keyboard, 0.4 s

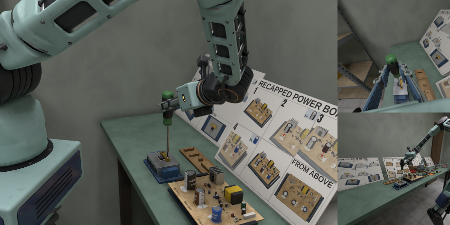R 8 301 898, -46 45 77, 86 -1 52, 32. Base. Camera 522, 0 34 94, 100 -1 0

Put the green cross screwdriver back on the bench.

> a6 r16 w32 q15 x32
